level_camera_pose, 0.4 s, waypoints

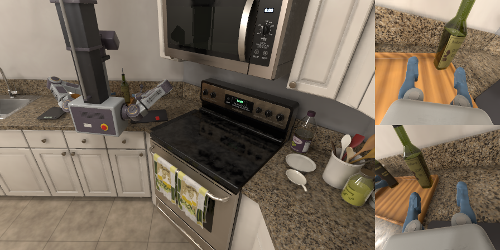R -405 633 1609, -35 20 92, 93 1 36, 72. L -658 636 1649, 32 21 92, 94 0 -33, 72. Base. Camera 794, 1 50 87, 100 -1 0
R399658652465520592593501536072 L336659662532521592594500467072 B500500500

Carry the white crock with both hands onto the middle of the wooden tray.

B504401390
